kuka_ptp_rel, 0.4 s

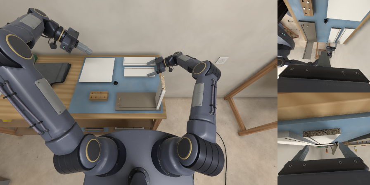R joints 15 80 13 43 28 70 65, 648 -75 53, -1 87 -50, -100 -1 0, 104. L joints 8 35 -17 64 32 92 66, 541 263 313, 0 -71 -71, 100 0 0, 0. Torso joints 569. Base. Head 0 60. Camera 41 1 746, 50 0 -87, 0 -100 0

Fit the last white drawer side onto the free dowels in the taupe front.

R: PTP_REL {A1 0.13, A2 3.16, A3 -0.45, A4 -2.80, A5 -0.34, A6 0.09, A7 -0.76}
L: GRIP(0.2)
